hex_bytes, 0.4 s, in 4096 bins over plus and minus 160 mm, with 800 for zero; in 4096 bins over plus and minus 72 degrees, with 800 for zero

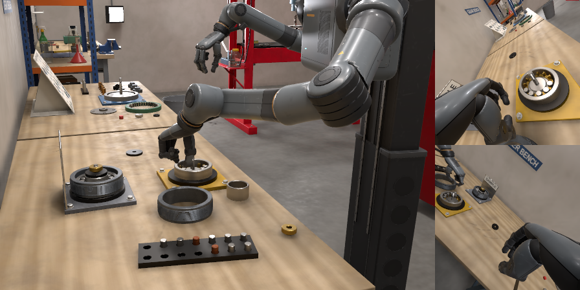R -31 225 1639, 0 100 1, -89 0 -47, 17, tips 17 30 124, 25 63 125, 6 63 125, -13 40 67. L -101 406 1104, -2 100 -1, 73 1 -69, 10, tips 17 -28 107, 26 -65 109, 6 -44 75, -13 -40 67. Camera 492, 0 30 95, 100 0 0

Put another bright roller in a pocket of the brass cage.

800800800800800800D3C800800800800800800800800800800800800499AF77DB806807869E51800800800800800800800800800800800800
